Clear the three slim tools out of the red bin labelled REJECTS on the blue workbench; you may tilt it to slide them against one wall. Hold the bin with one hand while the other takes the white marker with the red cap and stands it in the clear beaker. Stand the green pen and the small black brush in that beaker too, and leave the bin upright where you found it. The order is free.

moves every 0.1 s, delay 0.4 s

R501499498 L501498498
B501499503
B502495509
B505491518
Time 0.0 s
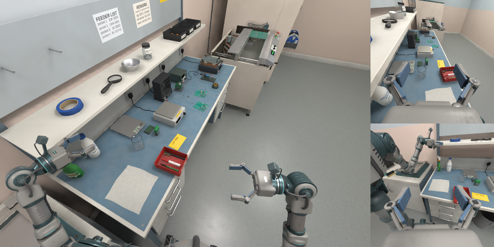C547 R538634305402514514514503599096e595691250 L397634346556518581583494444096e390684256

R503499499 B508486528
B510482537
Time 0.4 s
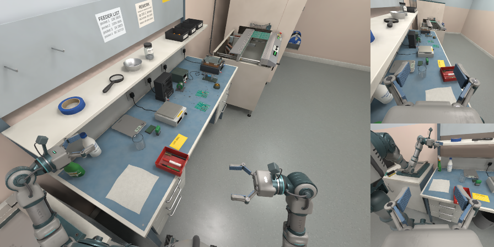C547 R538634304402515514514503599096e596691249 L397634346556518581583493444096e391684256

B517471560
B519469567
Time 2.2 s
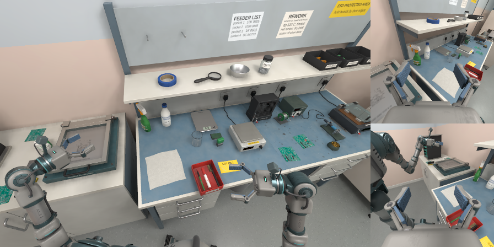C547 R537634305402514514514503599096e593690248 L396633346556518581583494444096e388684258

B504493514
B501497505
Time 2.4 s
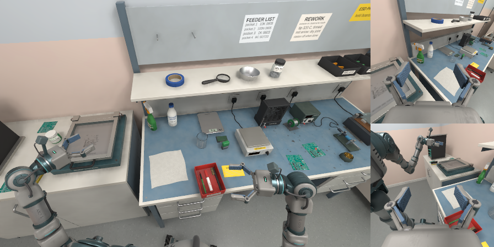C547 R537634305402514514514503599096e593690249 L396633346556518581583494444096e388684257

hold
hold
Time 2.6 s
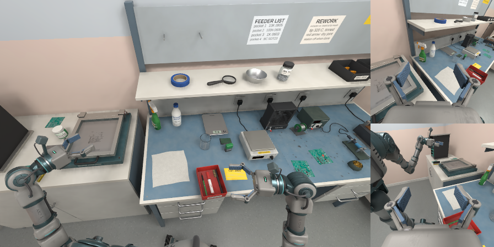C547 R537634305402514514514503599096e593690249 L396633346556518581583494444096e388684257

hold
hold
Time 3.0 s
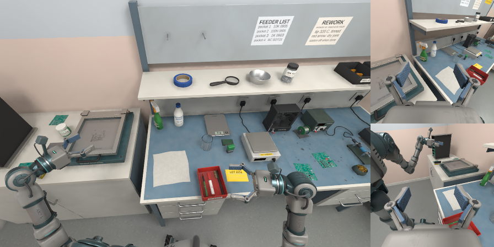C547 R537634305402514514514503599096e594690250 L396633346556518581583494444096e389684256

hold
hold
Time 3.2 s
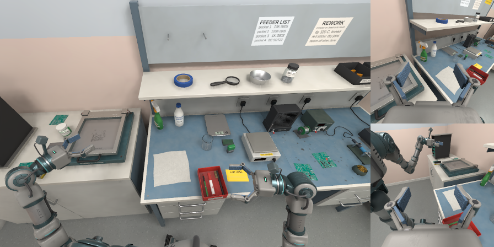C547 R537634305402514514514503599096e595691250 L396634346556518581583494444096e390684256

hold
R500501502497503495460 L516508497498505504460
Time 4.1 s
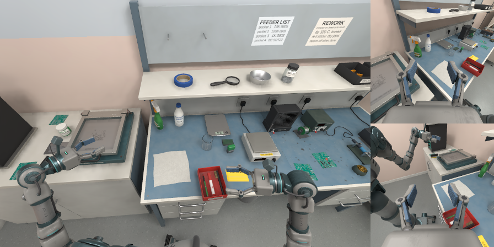C547 R537636307406527519522509597063e600687253 L408641345563528573576497435061e390684254

R500509510490510486500 L547528491494513508500e501500508
R500511509491510486500 L548527490495511507500
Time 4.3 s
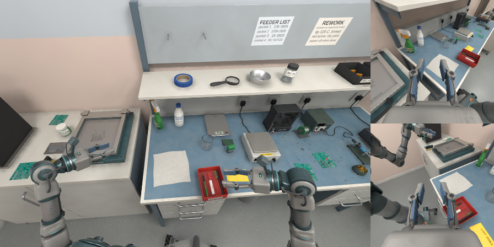C547 R536638309411538523530513594032e604683256 L417648344568537564569499427031e388683254

R499512509491511486500e508477519 L548526488497510505500
R499513510491511487500e510474518 L548525487498509503500
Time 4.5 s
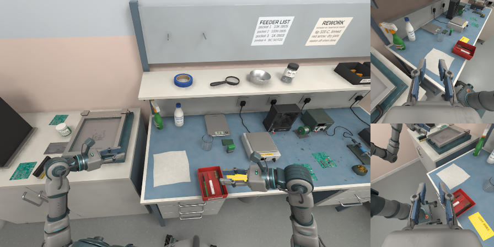C547 R536640311417550526538516591031e607678260 L427654343571546554561500421030e388682254

R500516511491511487500e510472517 L549524486499507502500
R501519512492512487500e505477516 L549523485500506501500
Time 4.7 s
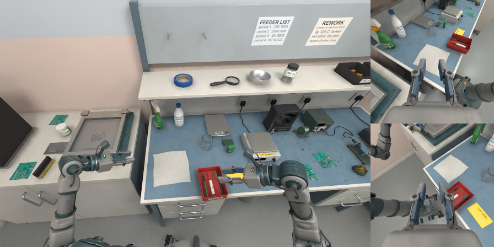C547 R535642314425561527547519586031e609673265 L438661342572552545553500415030e388682256

R501524514493513487500e503480514 L549522485500506500500
R500530516493514489500e499488511 L548522484500506499500
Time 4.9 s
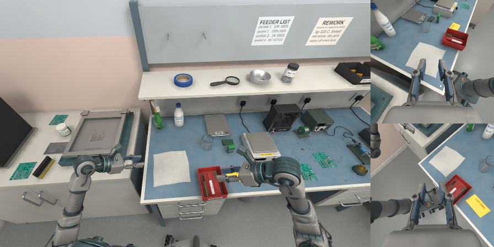C547 R535645316434570528555519581031e610669269 L448667339573557538546499411030e389683257

R501538518496514491500 L548522485501506499500
R501545520498515493500 L549523485501506500500e528515499
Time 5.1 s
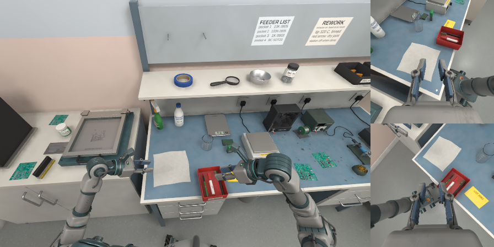C547 R534649319444578528564519575031e612663273 L458673336574558533541499409030e392686258

R501549521500515495500 L549523485500506500500e530515500
R502550521501514496500 L549523485500506500500e530514499
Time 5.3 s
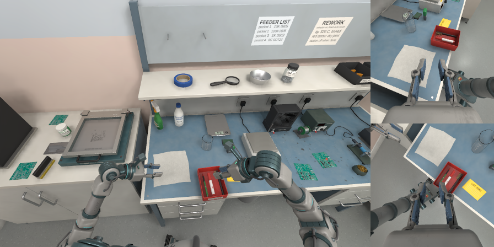C547 R534655322455585528572516567031e613658276 L469678333576558530537499407030e396689257

R502550521502514497500 L548523485500505500500
R501550521502514497500 L548523485500505500500
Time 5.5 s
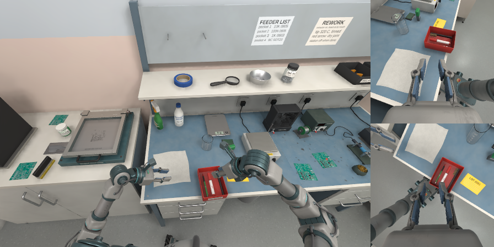C547 R534663326464589529580513558031e612658277 L479683330577558526533499405030e401692257

R501550521502514496500 L548523485501506499500
R500549521502514496500 L548523486501506499500
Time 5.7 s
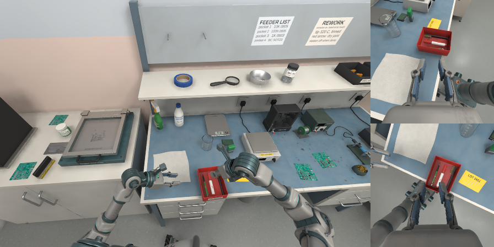C547 R535674331472590532587510549031e609662276 L490689327578558523528499404030e407695256

R500545518501513497500 L544521487500505500500e530508500
R500538515501510497500 L538517488500504500500e527506500
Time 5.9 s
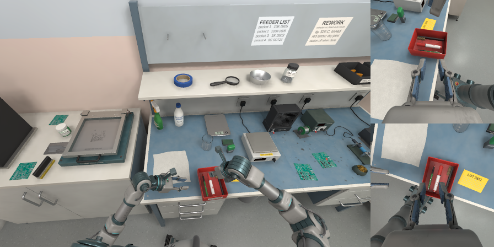C547 R535685336478591535592508539031e607666275 L500694324579558520524499403030e414698256

R500521508501506498500 L522509493e516503500
L507502497500501500500e506501501
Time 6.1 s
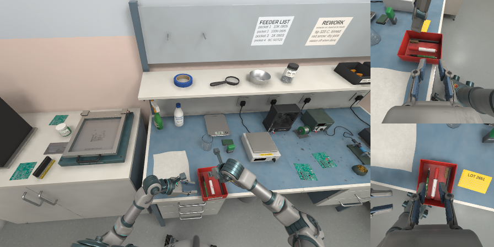C547 R535696341484591538596504529031e603670274 L510700321580558516520500402030e419700256

R499499499
hold
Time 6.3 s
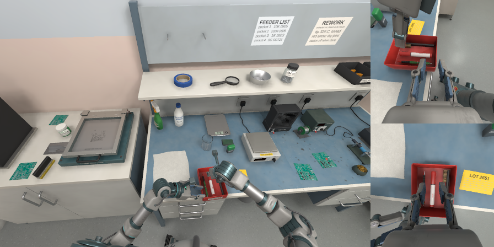C547 R535707346491592539598502520031e600674274 L520704318581557513516500401030e426701255

hold
hold
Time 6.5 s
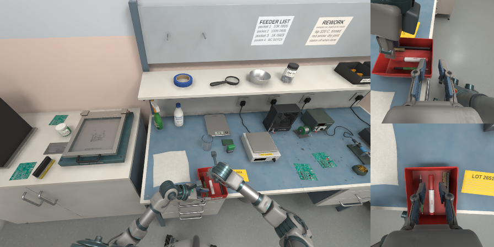C547 R535712348495592540599500515031e597675274 L525707316581557511514500401030e429702255

hold
hold
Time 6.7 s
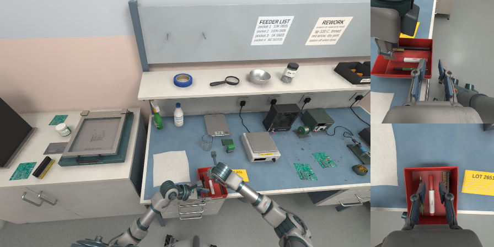C547 R535712348495591540599500514031e597675274 L526707316581557511513500401030e429702255

R499497498 L499498499
hold
hold
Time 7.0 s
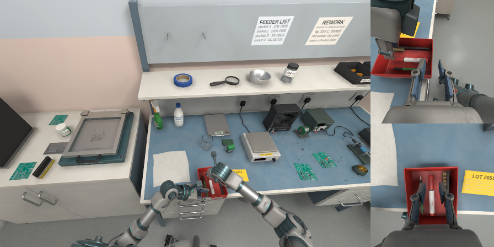C547 R535712348494591540599500514031e597675274 L526707316581557511514500401030e429702255

hold
R498501502496500500500 L507511500
R496505504491500499500 L514524501
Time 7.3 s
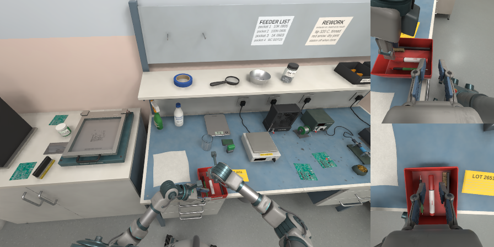C547 R535712348494591540599500514031e597675274 L525707316581557511514500401030e429702255

R497510505487500498500 L515527502
R498514505485500497500 L513523502500500500470
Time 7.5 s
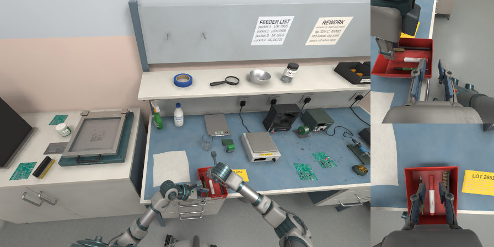C547 R535712348494591540599500514031e597675274 L525707316581557511514500401030e429702255

R498517503485501498500 L507513500
R498518501486501498500 L502503499
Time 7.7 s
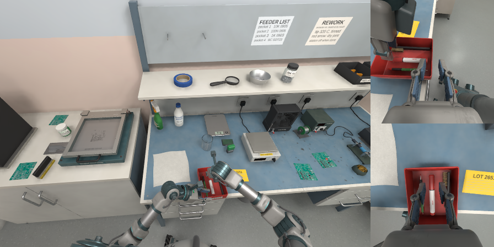C547 R535713349494593536599500514031e596675275 L528710317581557511514500401030e430702256

R499517500488500498500
R500513501491500498500
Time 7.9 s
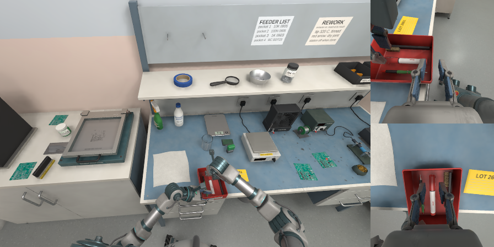C547 R534716350496596526599500514031e592674278 L531716317581557511513500401030e432702255

R500508500495500499500
R499504499
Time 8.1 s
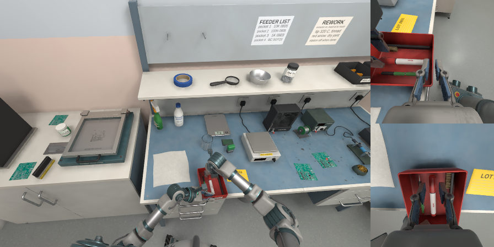C547 R534720350498599515599500513031e588673282 L532719317581557511513500401005e433702255

hold
hold
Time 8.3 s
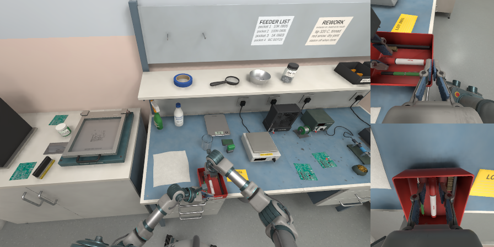C547 R534724351499600506599500514031e584672284 L532719317581557511513500401003e433702255

R501498499500500500469
hold
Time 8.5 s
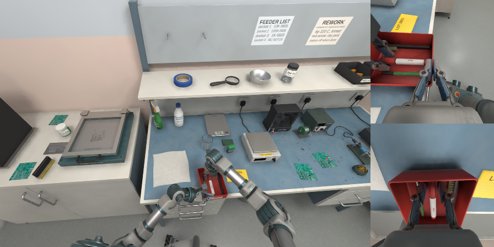C547 R534726351500600503599500514031e582672285 L532719317581557511513500401003e433702255

hold
hold
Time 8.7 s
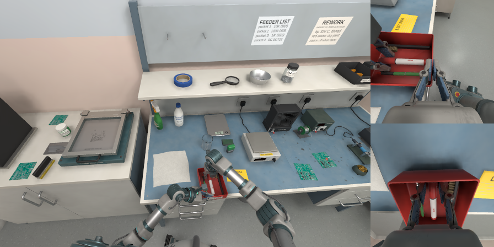C547 R534726351500600503599500514031e582672285 L532719317581557511513500401003e433702255

hold
hold
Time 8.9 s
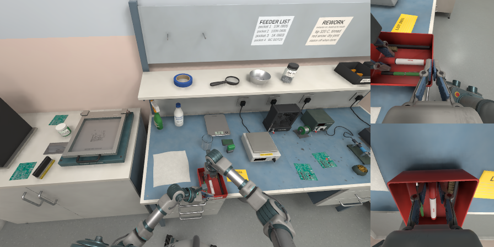C547 R534726351500600503599500514027e582672285 L532719317581557511513500401003e433702255

R499489500507499502500
R498479500514498503500
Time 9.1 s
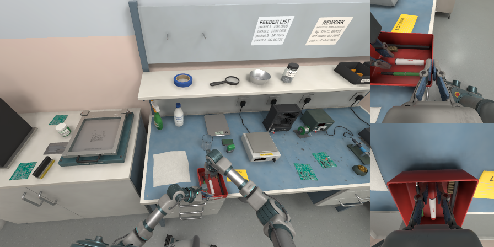C547 R534726351500600503599500514019e582672285 L532719317581557511513500401003e433702255

R497473500517497504500
R497471501518497505500
R497470508518497505500
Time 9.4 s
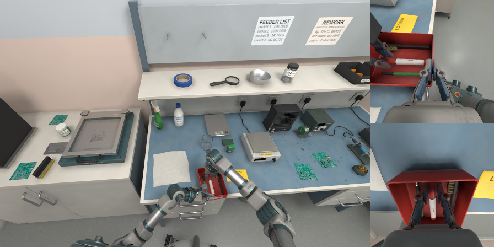C547 R534726351500600503599500514019e582672285 L532719317581557511513500401003e433702255

R497470515518496505500
R497469528518495505500
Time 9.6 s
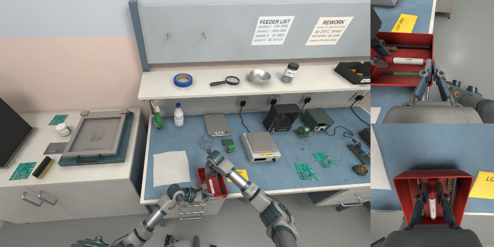C547 R534722351497599513599501515019e587673283 L532719317581557511513500401003e434702254

R497468539518494505500
R498467545518494506500
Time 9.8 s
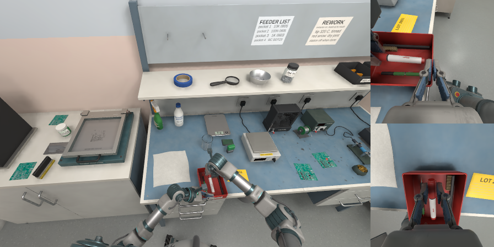C547 R533716352494596527598502518019e591673280 L532719317581557511513500401003e433702255

R498467546518494506500
R498467545519493505500
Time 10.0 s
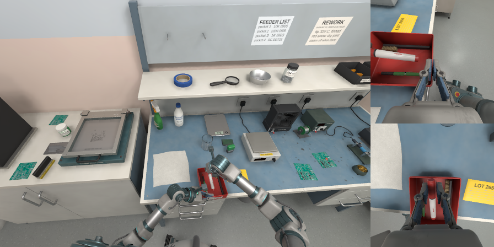C547 R532710355489591539598503521019e594673279 L532719317581558511514500401003e433702255

R497466545519493505500
R497466545518494506500
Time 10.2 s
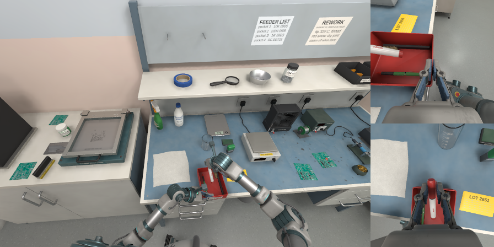C547 R532703364484585550597503525019e595671280 L532719317581558511514500401003e433702255

R497467545518494506500
R499471542519495505500
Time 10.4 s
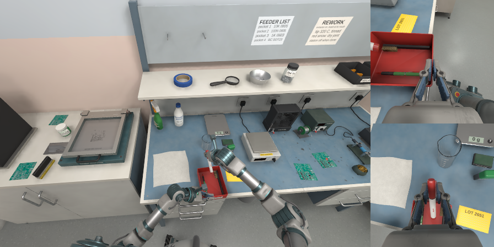C547 R532696374478577560595504530019e595669282 L532719317581557511513500401003e433702255

R499475537519496505500
R501483529520498505500
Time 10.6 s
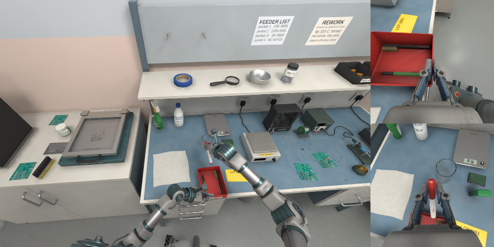C547 R531690383472568568593503536019e594667284 L532719317581558511513500401003e433702255

R503491521519500506500
R504497515518501506500
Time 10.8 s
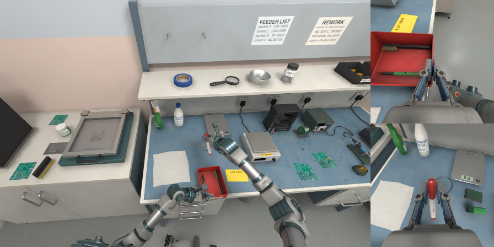C547 R531683394466557575592502540019e592665287 L532719317581558511513500401003e433702255

R503499511515501505500
R501500505509501503500
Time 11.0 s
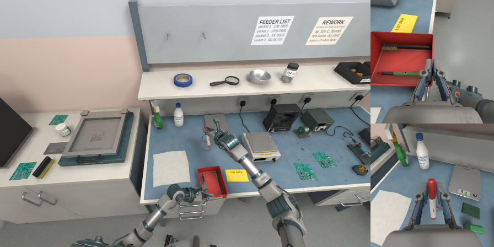C547 R531678402462545581590499543019e590664289 L532719317581557511513500401003e433702255

R500500501
hold
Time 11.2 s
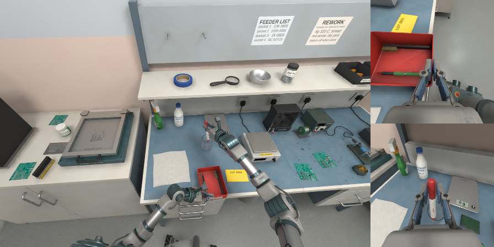C547 R531676407460531586590497543019e588665288 L532719317581557511513500401003e433702255

hold
hold
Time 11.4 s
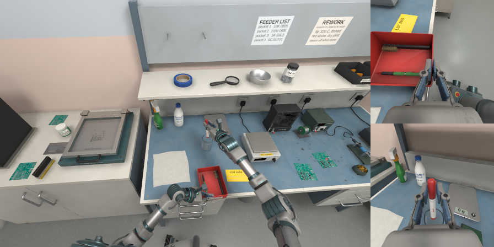C547 R532675410459519589591495542019e586667288 L532719317581558511513500401003e433702255

hold
hold
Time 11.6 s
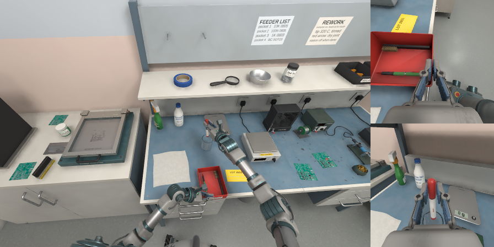C547 R532676410460517590591495542019e585668287 L532719317581557511513500401003e433702254

R499498498
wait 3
R500515496
R500533495
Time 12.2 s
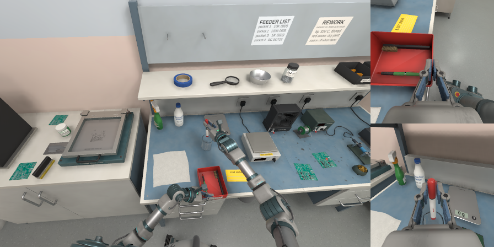C547 R532676410460517590591495541019e585668287 L532719317581557511513500401003e433702255

R500543496
R499543497
R500537497
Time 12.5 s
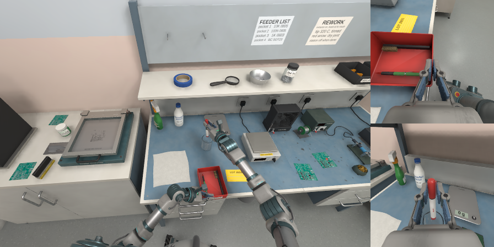C547 R532676410460517590591495541019e585668287 L532719317581557511513500401003e433702255

R500528498
R500515498
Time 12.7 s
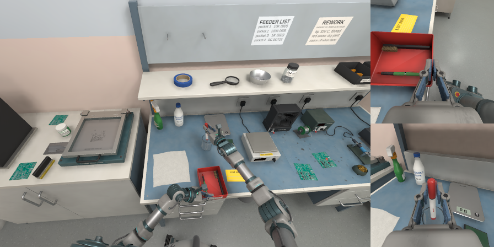C547 R532686410460517590591495542019e584670286 L532719317581558511513500401003e433702255

hold
hold
